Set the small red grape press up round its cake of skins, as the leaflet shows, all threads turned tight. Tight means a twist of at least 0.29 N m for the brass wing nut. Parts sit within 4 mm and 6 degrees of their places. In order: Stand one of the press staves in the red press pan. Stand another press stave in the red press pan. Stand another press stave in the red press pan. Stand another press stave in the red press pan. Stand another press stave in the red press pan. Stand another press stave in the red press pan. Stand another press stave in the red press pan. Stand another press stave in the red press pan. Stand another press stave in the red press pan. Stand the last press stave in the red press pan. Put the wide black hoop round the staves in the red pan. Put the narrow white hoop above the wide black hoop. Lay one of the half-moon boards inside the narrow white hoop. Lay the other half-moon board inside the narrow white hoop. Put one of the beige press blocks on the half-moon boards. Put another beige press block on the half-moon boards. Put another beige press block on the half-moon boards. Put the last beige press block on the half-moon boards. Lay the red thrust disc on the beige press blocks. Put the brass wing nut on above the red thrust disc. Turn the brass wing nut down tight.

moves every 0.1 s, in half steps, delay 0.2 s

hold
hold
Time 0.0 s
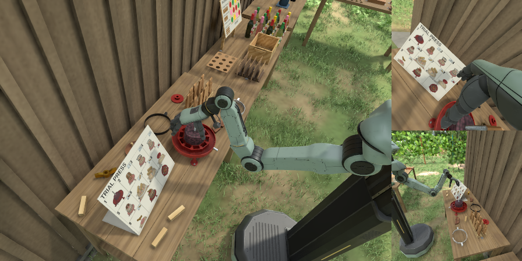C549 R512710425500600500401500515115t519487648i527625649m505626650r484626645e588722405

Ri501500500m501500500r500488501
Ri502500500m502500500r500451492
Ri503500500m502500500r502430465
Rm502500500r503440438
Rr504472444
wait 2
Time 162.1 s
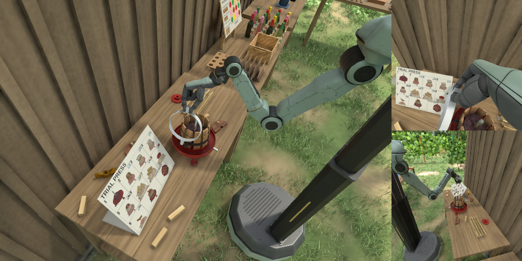C549 R511691446477586454410500544000t519543648i522571650m508554576r486552568e614704451

R520524539
R524514543
R525508547
R525506546
R527506550
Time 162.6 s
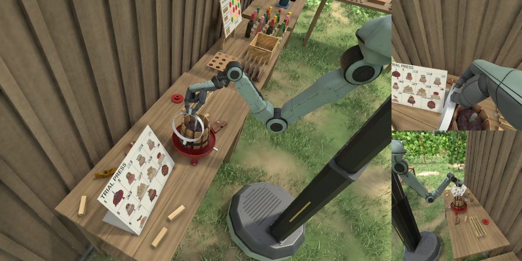C549 R515698455476586454411499545000t519543648i522571650m508554576r486552568e621707454

R529512556
R531520560
R533530560
R529532552
R522528539
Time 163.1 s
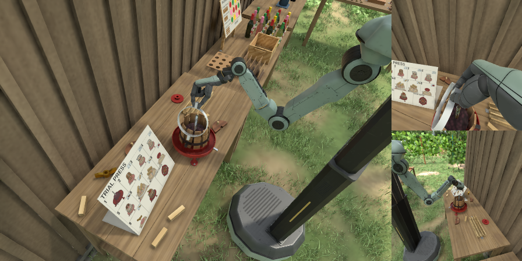C549 R523703471476586454411499545000t520543649i522571650m508554576r486552568e628709459

R513520525
R505508510
hold
hold
hold
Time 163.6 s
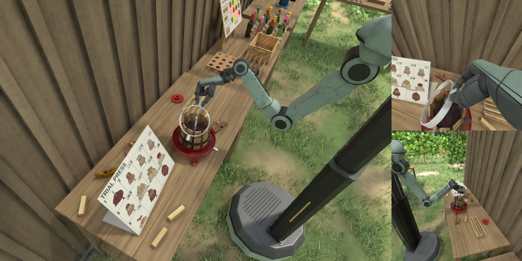C549 R527709479476585454411499545000t520543649i522571650m508554576r486552568e631710460

hold
hold
hold
R502498502
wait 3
R509514515
R515530527500502498500
R518540531
R518544531500502500500
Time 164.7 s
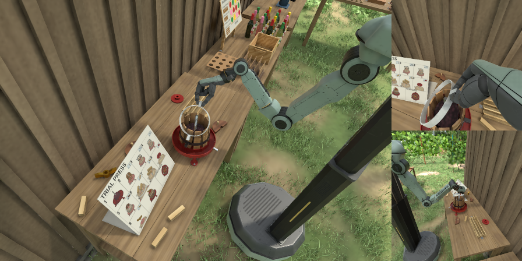C549 R528711481476586454411500545000t520543649i522571650m508554576r486552568e633711461

R516546529
R515546525502502500500
R511542521502502500500
R509536517
R507534512
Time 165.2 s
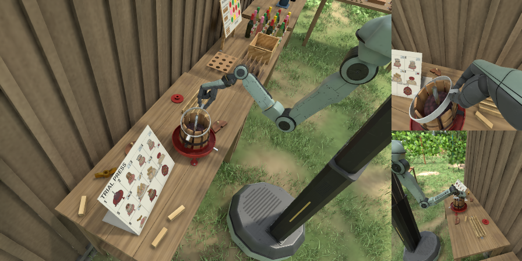C549 R532723488476586455412500547000t521543649i522571650m508554576r486552568e638713460

R505534510t501515495
R505532510
R505532510
R504534506
R504534504
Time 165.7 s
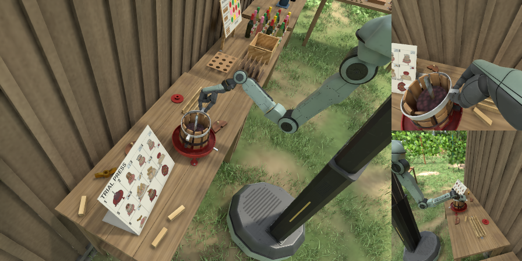C549 R534733492476586455412500547000t520543649i522571650m508554576r486552568e642714459

R502532502
R500528500
R500516498
hold
R500500500
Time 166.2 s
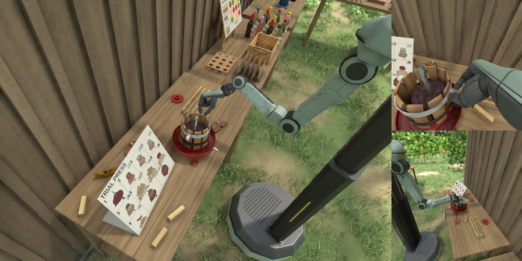C549 R534742493476586455412500547000t520543649i522571650m508554576r486552568e644714458

hold
hold
R502498500500504500500
R502498500500508500500
R500500500500506500500
R500500500
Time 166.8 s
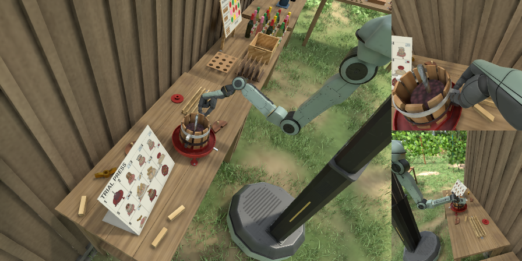C549 R534742493475586455413500549000t520543648i522571650m508554576r486552568e644714457

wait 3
Rt500508498i501492498
Rt499500500i500499500
Rt500499500i500501500
hold
Rt501499500i500501500
hold
